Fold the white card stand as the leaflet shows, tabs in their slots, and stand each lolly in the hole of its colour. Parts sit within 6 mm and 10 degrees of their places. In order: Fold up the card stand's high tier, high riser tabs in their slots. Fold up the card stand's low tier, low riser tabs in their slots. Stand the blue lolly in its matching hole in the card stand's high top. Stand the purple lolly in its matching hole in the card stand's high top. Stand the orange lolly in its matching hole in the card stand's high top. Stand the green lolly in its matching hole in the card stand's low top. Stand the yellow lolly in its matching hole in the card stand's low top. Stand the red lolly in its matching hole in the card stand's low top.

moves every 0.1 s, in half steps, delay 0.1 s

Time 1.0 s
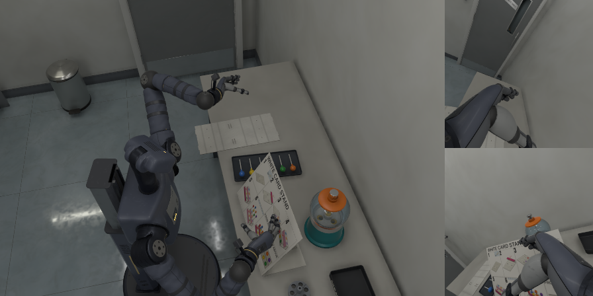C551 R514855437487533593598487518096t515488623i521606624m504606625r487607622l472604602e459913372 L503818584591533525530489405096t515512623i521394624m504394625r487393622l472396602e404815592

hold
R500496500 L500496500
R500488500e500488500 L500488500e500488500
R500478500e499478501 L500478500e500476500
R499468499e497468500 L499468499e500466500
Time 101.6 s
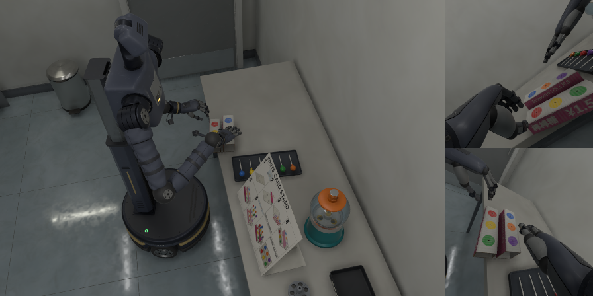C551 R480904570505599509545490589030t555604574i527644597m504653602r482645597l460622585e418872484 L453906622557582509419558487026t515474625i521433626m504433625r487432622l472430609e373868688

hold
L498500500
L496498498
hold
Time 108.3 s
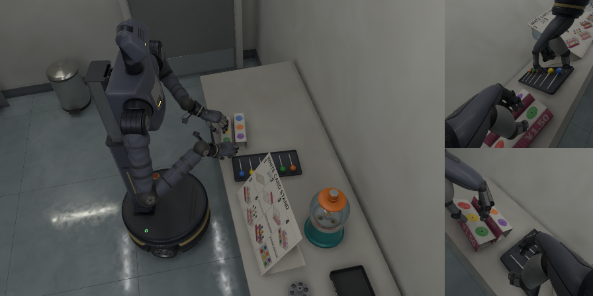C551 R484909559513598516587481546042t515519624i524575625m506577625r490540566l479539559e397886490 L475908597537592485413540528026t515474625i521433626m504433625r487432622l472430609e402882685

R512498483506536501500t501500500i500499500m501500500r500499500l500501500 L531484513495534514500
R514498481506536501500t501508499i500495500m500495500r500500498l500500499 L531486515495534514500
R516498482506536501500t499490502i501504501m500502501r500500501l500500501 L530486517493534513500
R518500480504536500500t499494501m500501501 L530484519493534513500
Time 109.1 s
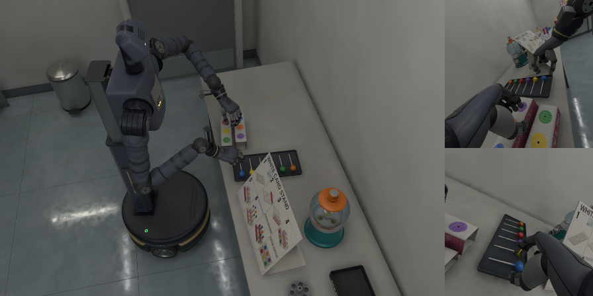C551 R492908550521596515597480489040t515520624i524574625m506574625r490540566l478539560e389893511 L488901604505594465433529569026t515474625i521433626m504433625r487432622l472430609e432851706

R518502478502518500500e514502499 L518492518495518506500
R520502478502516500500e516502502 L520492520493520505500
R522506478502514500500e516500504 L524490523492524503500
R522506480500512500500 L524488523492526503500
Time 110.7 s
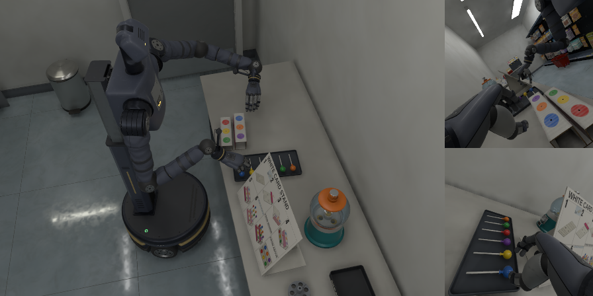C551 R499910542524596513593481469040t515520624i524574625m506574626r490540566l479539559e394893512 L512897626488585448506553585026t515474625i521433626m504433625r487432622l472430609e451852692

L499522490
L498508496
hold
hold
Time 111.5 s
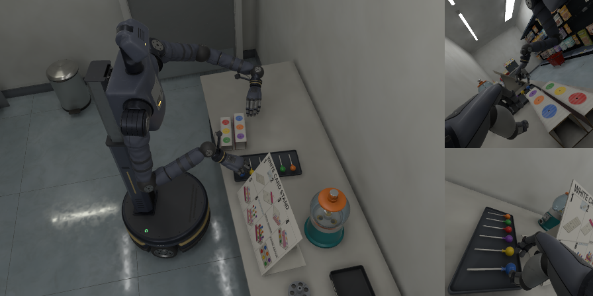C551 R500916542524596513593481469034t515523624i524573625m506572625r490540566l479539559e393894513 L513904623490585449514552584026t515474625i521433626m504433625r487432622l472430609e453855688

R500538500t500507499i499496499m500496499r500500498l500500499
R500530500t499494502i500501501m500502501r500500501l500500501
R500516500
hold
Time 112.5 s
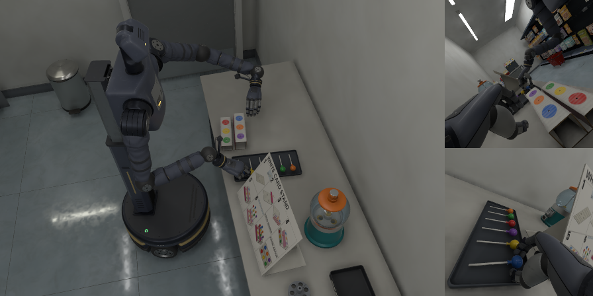C551 R500923542524596513593481469025t515527625i524567626m506567625r490540566l479539559e391894513 L513904623490585449514552584026t515474625i521433626m504433625r487432622l472430609e453855688

Rt502519494i499493497m499493496r500500497l501500497
Rt501516495i499493498l501501497
Rt501511497i499494499m500493498r500500497l501501498
Rr500500497l501500498
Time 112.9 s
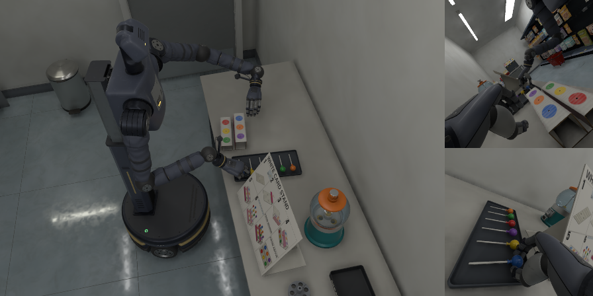C551 R500923542524596513593481469021t515531624i524565625m506566625r490540564l479539557e391894513 L513904623490585449514552584026t515474625i521433626m504433625r487432622l472430609e453855688

Rl500500498
Rr500500497l500500498
R500496500
R500474500r500501497l500501498
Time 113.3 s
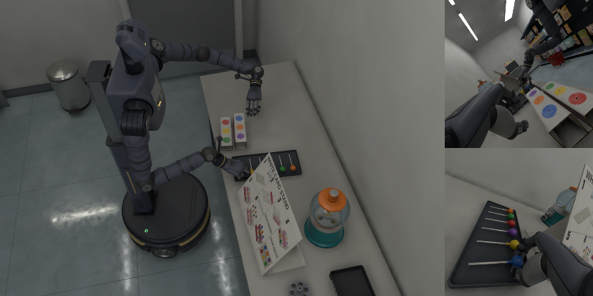C551 R500923542524596513593481469021t515530624i523565625m507566625r490540560l479540554e391894513 L513904623490585449514552584026t515474625i521433626m504433625r487432622l472430609e453855688

R500450500
R500444500
R498454500t500511497r499501498l500501498
R498474500e509500491
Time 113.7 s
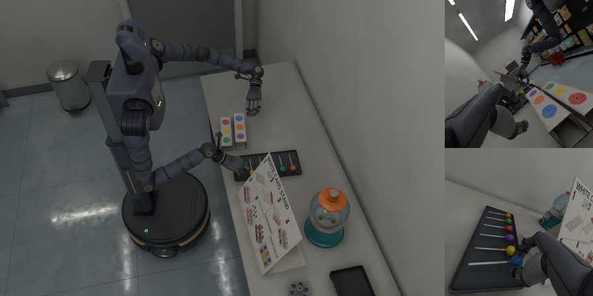C551 R500915542524596513593481469021t515530624i523565625m507566625r490541558l479541552e393894513 L513904623490585449514552584026t515474625i521433626m504433625r487432622l472430609e453855688

R500492500e505500492
Rr500502499
R500500500
hold
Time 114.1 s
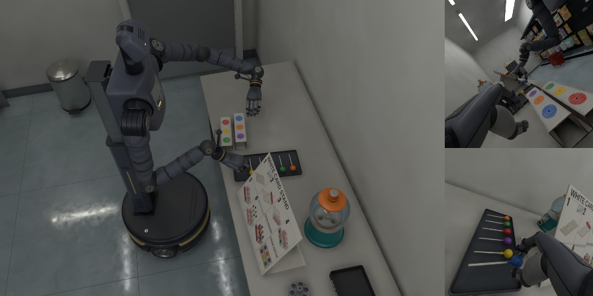C551 R500911542524596513593481469021t515530624i523565625m507566625r490543556l478542551e394894512 L513904623490585449514552584026t515474625i521433626m504433625r487432622l472430609e453855688

R502498504500498500500
R506494515498494500500
R513486528494490501500
R522478543492484503500
R526472559488478503500
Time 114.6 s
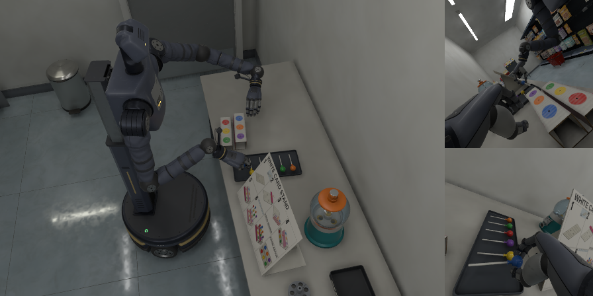C551 R501910545523597512594481473021t515530624i523565625m507566625r490543556l478542551e397894513 L513903623490585449514552584026t515474625i521433626m504433625r487432622l472430609e453855688

R529464571486472501500
R530456582482466500500e581488517
R531448592478462500500e592482520
R527440601474456497500t501512497e600474527
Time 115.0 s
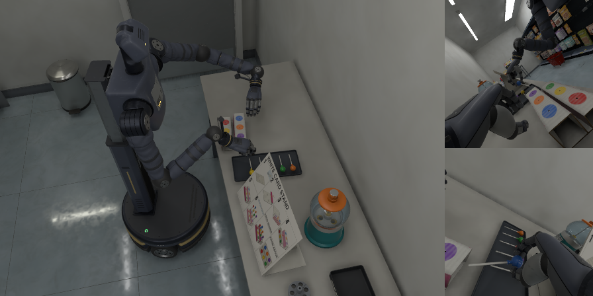C551 R507902560520598505598480496021t515530624i523565625m507566625r490543556l478542551e412893517 L513904623490585449514552584026t515474625i521433626m504433625r487432622l472430609e453855688

R523436609470452495500t501511497e602466529
R516432614469446491500e602456529
R510428616467442486500t501512496e598446528
R502428617468440481500t501514496i500493498m499492497e592440526
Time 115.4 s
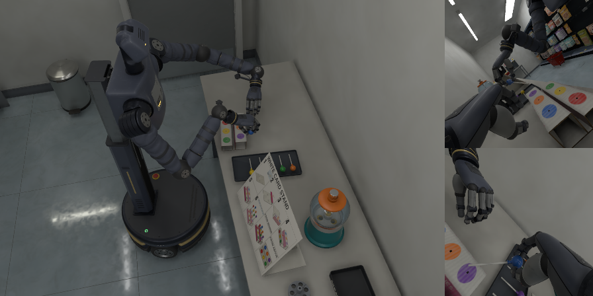C551 R512889583525596491591480536021t515530624i523565625m507566625r490543556l478542551e434885523 L513904623490585449514552584026t515474625i521433626m504433625r487432622l472430609e453855688

R494430618468436477500t501516495i499492498m499491497e584436523
R486436613469434471500t501517495e577434518
R481442607474434465500t501518494i499491497m500490496e565434511
R476450596478438463500e554438504
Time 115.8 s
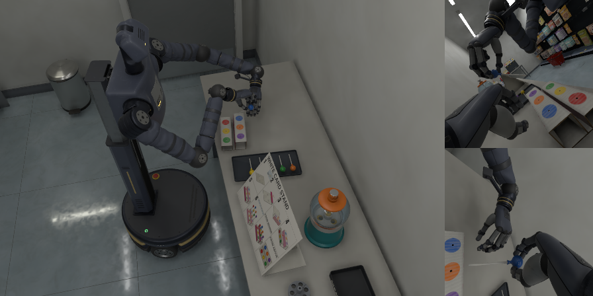C551 R513875605544588483565481573020t515530624i524565625m506566625r490543556l478542551e453871529 L513904623490585449514552584026t515474625i521433626m504433625r487432622l472430609e453855688

R475460584484444464500e544444499
R479474566489452469500e533456493
R485486545495464475500e521468490
R491492527498478484500e513480491
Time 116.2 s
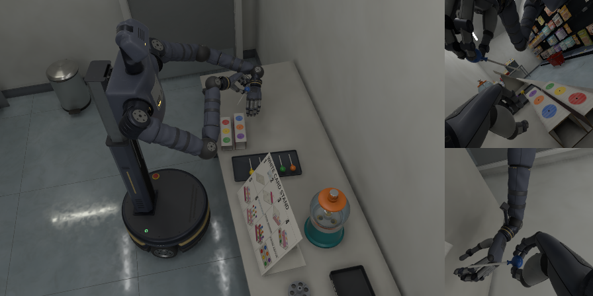C551 R509864627573568497518485597020t514530624i524564625m506566625r490543556l478542551e464858530 L513904623490585449514552584026t515474625i521433626m504433625r487432622l472430609e453855688

R495496514499488492500
Rt502512497i499494499m500493498
R500498500502498500500
hold
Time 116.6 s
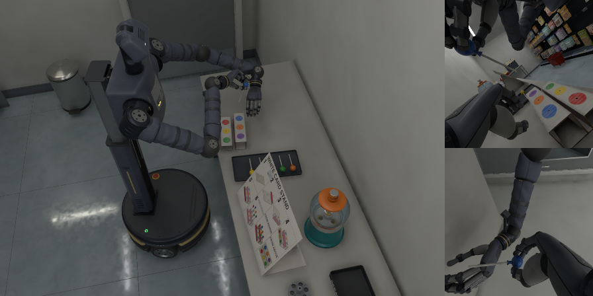C551 R508862631579562504506486599020t514530624i524564625m506566625r490543556l478542551e466855529 L513904623490585449514552584026t515474625i521433626m504433625r487432622l472430609e453855688

hold
R500526500
R500556500
R500580498
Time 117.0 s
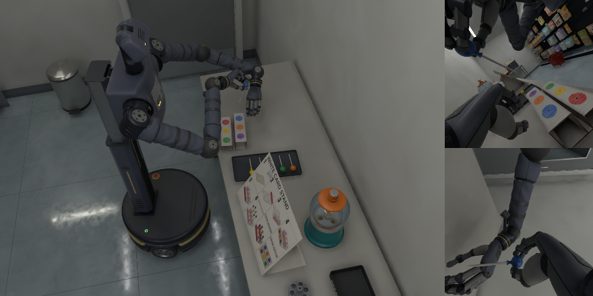C551 R508864632578562505506485599021t515530624i524564625m507566625r490543556l478542551e465857528 L513904623490585449514552584026t515474625i521433626m504433625r487432622l472430609e453855688

R498588498
R498582500
R498566500
R504558496t505514496m499492497
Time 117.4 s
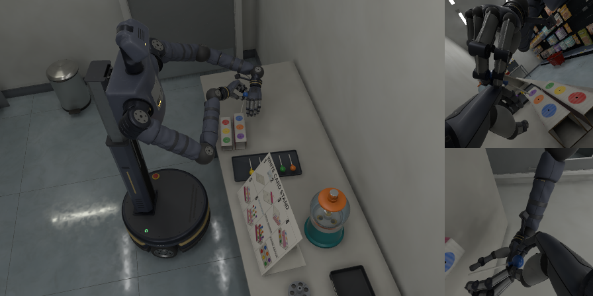C551 R508880632578562506505484599020t514530624i524564625m507566625r490543556l478542551e459865527 L513904623491585449514552584026t515474625i521433626m504433625r487432622l472430609e453855688

R511550495t506517495i499495498
R512532497t506518495i499494498m499491497 Li500498500
R502506500t501511497i499495498m500494498
Rt500511497
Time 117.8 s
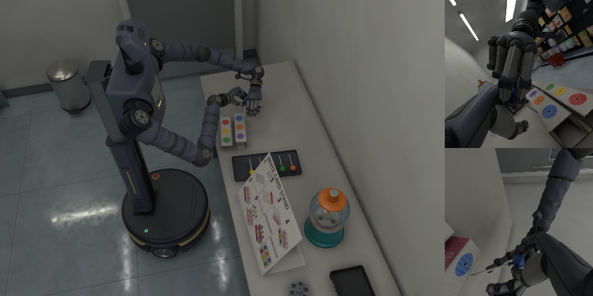C551 R508891631578562505506485599018t514531623i524563625m506565625r490543556l478542551e455869527 L513904623490585448514553584026t515474625i521433626m504433625r487432622l472430609e453855688

hold
Rt500511497 L500500500t500499499
hold
hold
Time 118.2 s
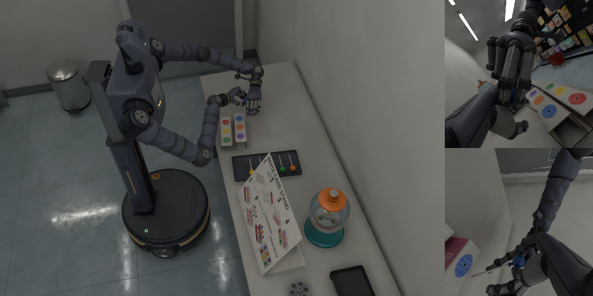C551 R508891631578562505506485599018t513531624i524563625m506565625r490543556l478542551e455869527 L513904623490585449514552584026t515474625i521432626m504433625r487432622l472430609e453855688

R500498500t500511497
hold
hold
hold
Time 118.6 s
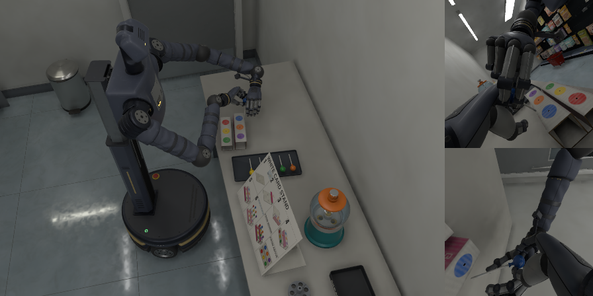C551 R508890631578562505506485599018t512531624i524563625m506565625r490543556l478542551e455869527 L513904623490585449514552584026t515473624i521432626m504433625r487432622l472430609e453855688

R500474500t500511497i499496499m500494498e514484499
R500454500500502502500
R502462500505510509500t498512496i499495499
R506474501510520515500t497514495i499493498m499493497 Li500501500
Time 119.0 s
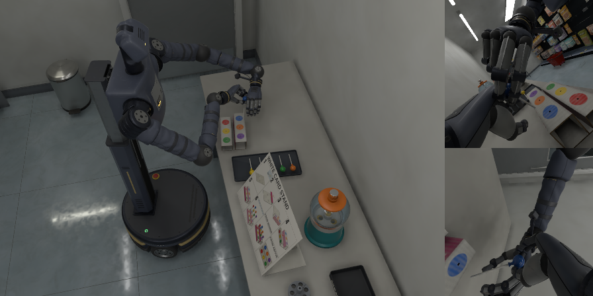C551 R507886631578563505506485599019t513531624i524563625m507565625r490543556l478542551e458866527 L513903623490585449514552584026t515473624i521432626m504433625r487432622l472430609e453854688

R506484503512524519500t497516495m499491497
R508492503512522519500t498516495i498492498m499490496
R508506501511518513500t500517495i498492498m499489496e501500514
R508522499507514509500e508492503
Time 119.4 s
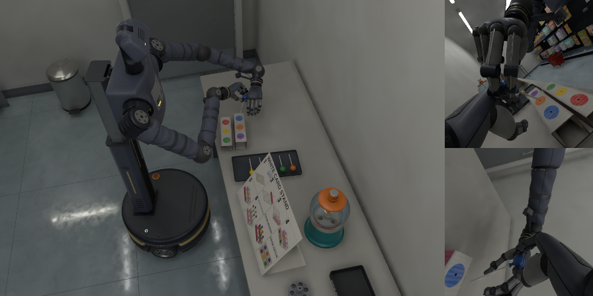C551 R507885632568573499523480595018t510532623i524562625m507566625r490543556l478542551e456868532 L514902623489586450514552585025t515473624i521433626m504433625r487432622l472430609e453854688

R508530497e502498500
R507534495e494506497
R504524496e494508497
hold
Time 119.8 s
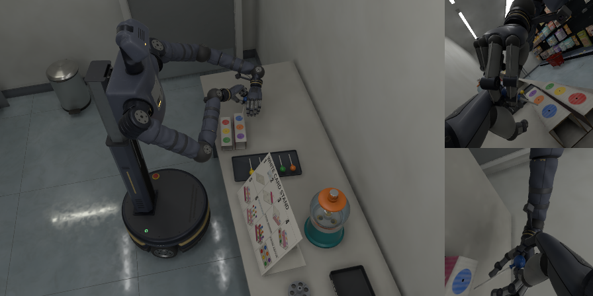C551 R508890632565576498529477593017t508532623i524561625m507565625r490543556l478542551e456868532 L513904623489585449514552584026t515473624i521433626m504433625r487432622l472430609e453854687

Lt500500501
Rt505517495i499494498
R503510494498504502500
R503510494502510504500e502496502
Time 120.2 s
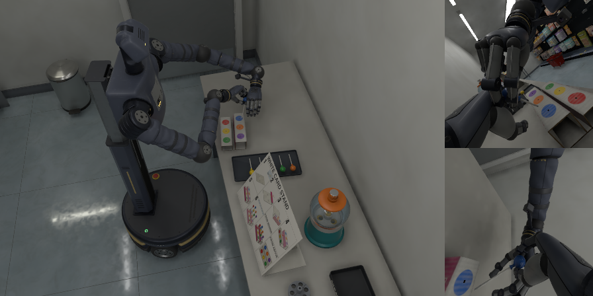C551 R508890632566576499529477593017t507532623i524561625m507565625r490543556l478542551e456868532 L513904623489585448514553584026t515474624i521433626m504433625r487432622l472430609e453855687

R504510496507516507500e506492505
R506510497511520507500e505492507
R507510495511522507500e505494509
R507510495510520505500e503496508
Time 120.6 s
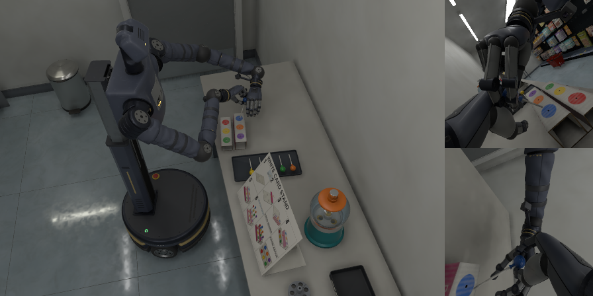C551 R507890633563578498537472588017t508532623i524561625m507565625r490543556l478542551e457867533 L513904623489585448514553584026t515474625i521433626m504433625r487432622l472430609e453855687

R507510495506516505500e503496508 Lt501499499
R507514493502512504500e506492505
R509516493t505518494e508490501
R509518491e508490497
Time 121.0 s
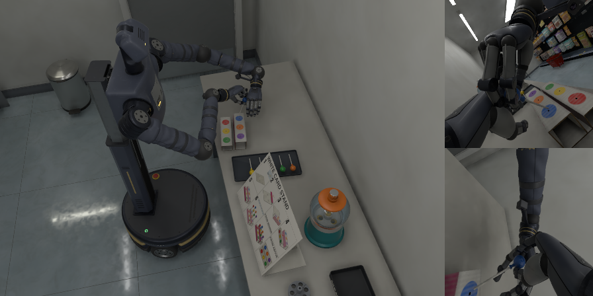C551 R507891633561579497546468583017t508532623i524561625m507565625r490543556l478542551e458866534 L513904623489585448514553584026t515474624i521433626m504433625r487432622l472430609e454855687

R509520491e508492497
R509518489498504502500e504496496
R507518489500504500500
R502516484507504493500t505517495
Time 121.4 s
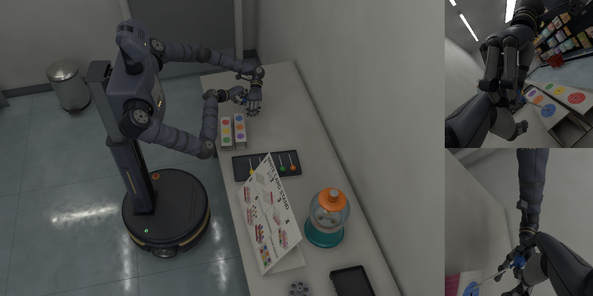C551 R507892633562579497546467582017t509532623i524562625m507566625r490543556l478542551e459864533 L513905623488585448514553583026t515474624i521433626m504433625r487432622l472430609e454855686

R494512477514504485500
R488506477518502480500
R482500480520502478500
R478500480520502478500t506516495m499488495
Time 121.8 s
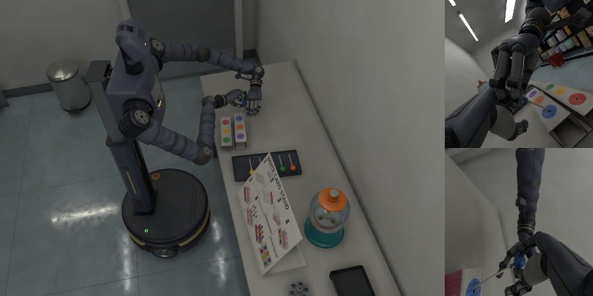C551 R506892630570572504543454578017t509533623i524562625m507566626r490543556l478542551e455869528 L513903623490585448514553584026t515474624i521433626m504433625r487432622l472430609e453855688

R476502479521500476500
R476506479521500476500e463530470
R476508479520500478500e467524474
R483508486511500487500e477516486
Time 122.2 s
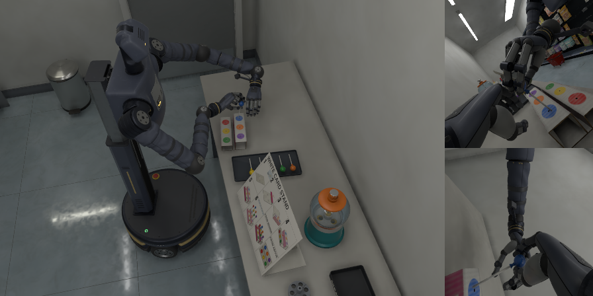C551 R502891626581557514533436569017t509533623i524562625m507566626r490543556l478542551e447876521 L513903623490585449514552584026t515474624i521433626m504433625r487432622l472430609e453855688

hold
R500508500500500500500
hold
hold
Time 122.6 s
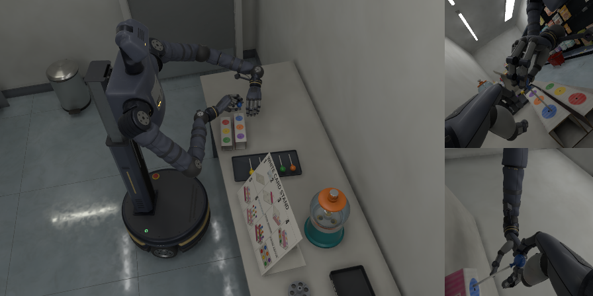C551 R500891624585551517529430565017t509533623i524563625m507566626r490543556l478542551e444878519 L513904623490585449514552584026t515474624i521433626m504433625r487432622l472430609e453855688

R502498500498500504500
R506490505493500507500
R513492511487500513500t505513497i499494498m499489496
R518500518482500520500t503510498i499495499m499491497
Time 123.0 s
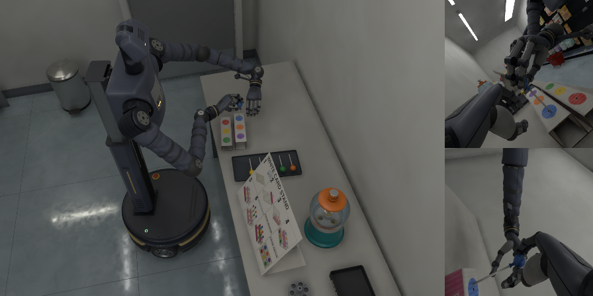C551 R500890625583553516531432567017t511532623i524563625m507566625r490543556l478542551e446877520 L513904623490585449514552584026t515474624i521433626m504433625r487432622l472430609e453855688

R522502520477500526500t503512497
R522504520477500528500t502513496m500493497
R522506520477500528500
R522506518477500526500t501512496
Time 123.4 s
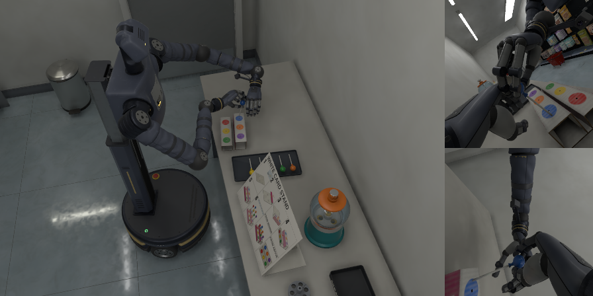C551 R504890628574567507540447575018t512531624i524562625m506565625r490543556l478542551e453872526 L513903623490585449514552584026t515474624i521433626m504433625r487432622l472430609e453855688

R519506514482500520500t502514496i499494498m500492497e535460532
R513504509488502515500t502516495e530462521
R510502503493502507500t502519494i499493497m499491496
Ri499494498m499492497 Lt500500501
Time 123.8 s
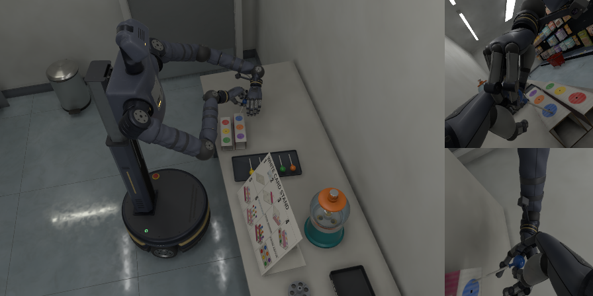C551 R507892632561579496547467582017t511531624i524561625m507564625r490543556l478542551e460864533 L514904624489585449514552584026t515474624i521433626m504433625r487432622l472430609e453854688

hold
hold
R506500499495498506500 Lt499500500
R508500499491494511500
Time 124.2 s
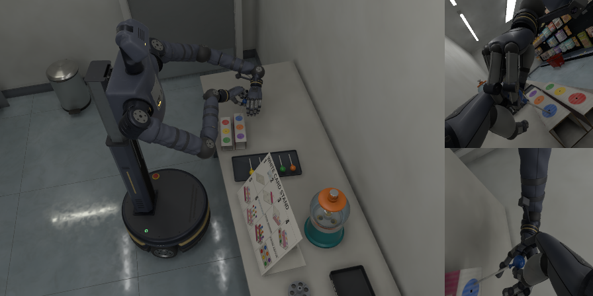C551 R507892632561579495547469582016t510531624i524561624m506563624r490543556l478542551e460863533 L513903624489585448514553584026t515474625i521433626m504433625r487432622l472430609e454855687

R508500499491492511500e520472500
R508500499493494509500e520470500
R506500499495498506500 Lt501499500
hold
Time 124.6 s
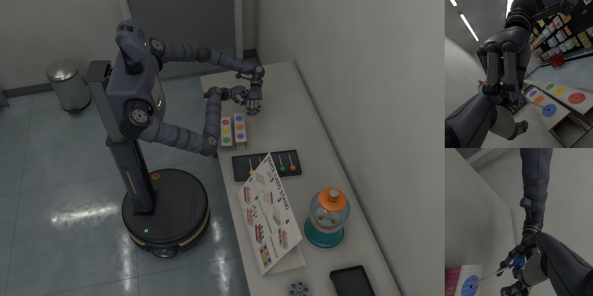C551 R507891632556583494544477587016t510531624i524561624m506562624r490543556l478542551e464858533 L513904624489585448514553583027t514475625i521433626m504433625r487432622l472430609e454855687

hold
R506506499498502504500 Lt501498499
R508510499
R508512499
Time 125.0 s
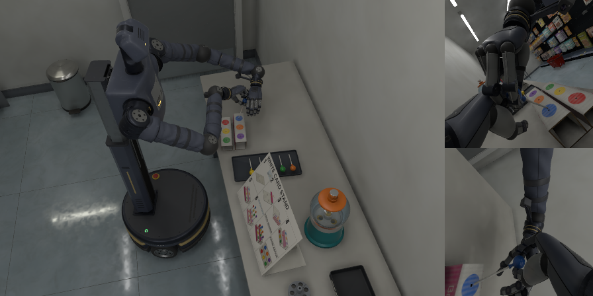C551 R507891632555583493544478587016t510531624i524561624m506562624r490543556l478542551e464857533 L513904624489585448514553583026t515474625i521433626m504433625r487432622l472430609e454855687

R506512497
R506512497500502500500
R505512494502502498500
R499510490509502493500
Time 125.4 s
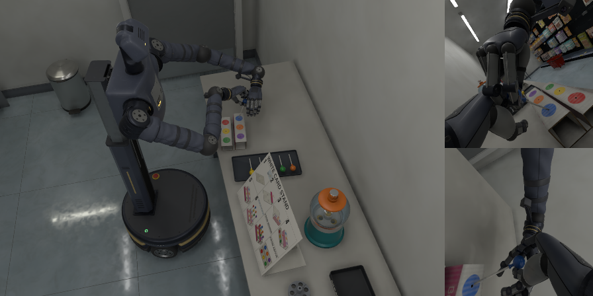C551 R507892632556583494544477587016t510531624i524561624m506562624r490543556l478542551e464858533 L513904624488584447514554583026t515473624i521433626m504433625r487432622l472430609e454855686

R492506483514502485500
R486502480518502480500
R482498480520502478500 Lt500500501
R478498480521502476500t502515495i498495498e468536462
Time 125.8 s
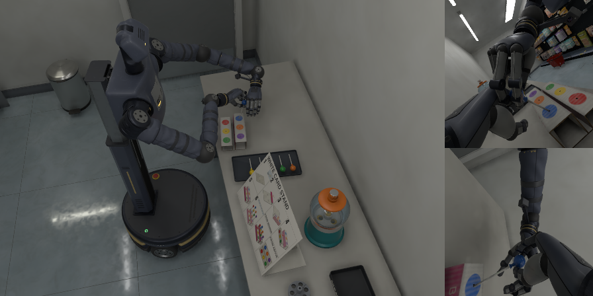C551 R506892629565576503541462583016t509532623i524562625m506565625r490543556l478542551e460863528 L513903623490585448514553584025t515473624i521433626m504433625r487432622l472430609e453855687

R476500479523500476500t503517494i498493498
R476502477523500476500
R476504479520500478500t503516495m500490496
R483504486512500485500
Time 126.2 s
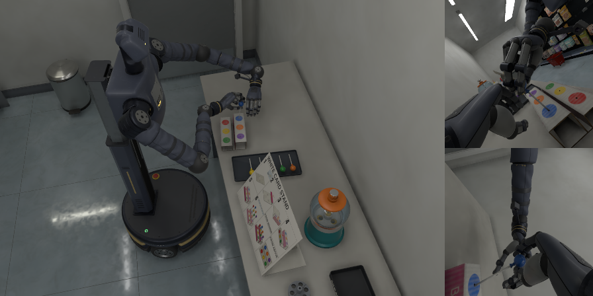C551 R502891626576563513534445576016t509533623i524563625m506565625r490543556l478542551e452871520 L513904623490585449514552584025t515473625i521433626m504433625r487432622l472430609e453854688

Lt500501500
hold
hold
R502494500498500504500
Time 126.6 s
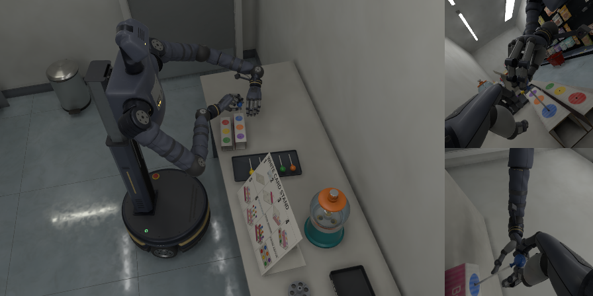C551 R500891625580557516530439573016t509534623i524563625m506565625r490543556l478542551e449874518 L513904623490585449514552584026t515474625i521433626m504433625r487432622l472430609e453854688

R504488502495500508500
R511490511489500513500t504512496i499493498m500491496
R518498518482500520500t504509498i499495499m500492497
R524502521477500526500t504510498
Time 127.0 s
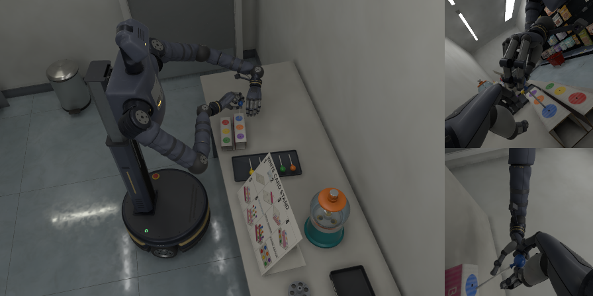C551 R502889626576564512534446577016t508533623i524562625m506565625r490543556l478542551e452872519 L513904623490585449514552584026t515474625i521433626m504433625r487432622l472430609e453854688

R524504523475500528500t503511497
R522504520475500528500t503514496i499494498m500492497e542452543
R520504518477500526500t503516495i499493498m500492497e538452542
R518502516484500520500t503517494
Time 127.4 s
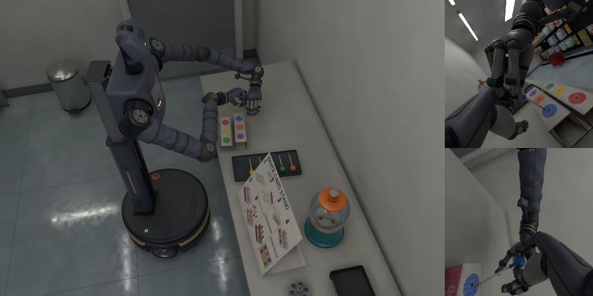C551 R506891630561579498543469585016t509532623i524562625m506564625r490543556l478542551e461863528 L513904623490585449514552584026t515474625i521433626m504433625r487432622l472430609e453854688

R515502512488500515500m500492497
Rt504518494
hold
R506504499500502502500 Lt500499499
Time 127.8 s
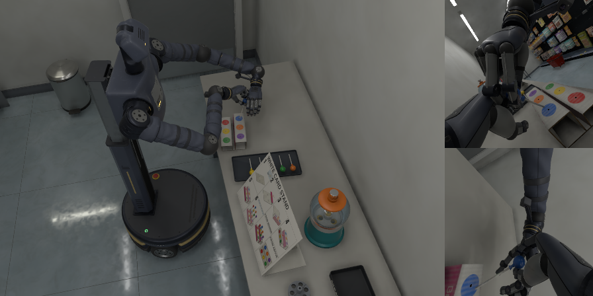C551 R508891632554584493544479587015t509531623i524560625m507562624r490543556l478542551e464857534 L513904624489585448514553583027t515475625i521433626m504433625r487432622l472430609e453855687

Lt500498499
hold
R506502499502508502500
R506502499506514503500
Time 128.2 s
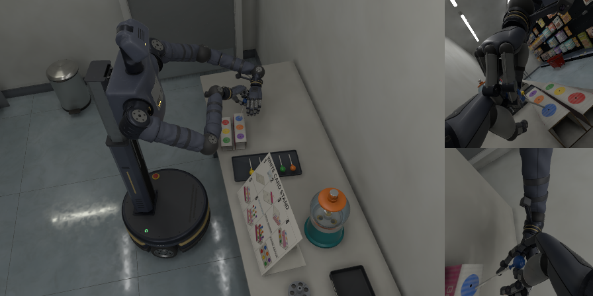C551 R508891632554584493545479587016t509531623i524560625m507562624r490543556l478542551e464857534 L513904624489584448514554583026t515474624i521433626m504433625r487432622l472430609e454855687

R506502499506514503500e499500510
R506502499504512504500
R508506499
R508510499t505520494i498496498m499495498
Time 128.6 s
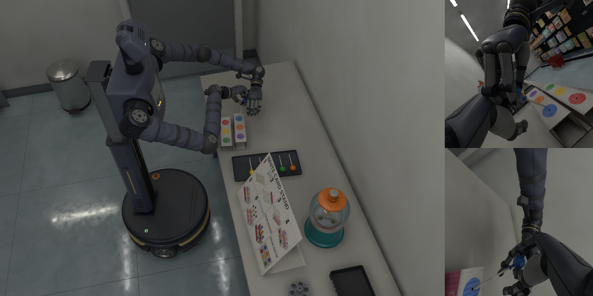C551 R508891632552585492552476582016t509531623i524560625m507562624r490543556l478542551e464857535 L514903624488584448514553583026t515474624i521433626m504433625r487432622l472430609e454855687

R508512497
R506512497 Lt501499501
R507514495500502500500
R505512492502502498500
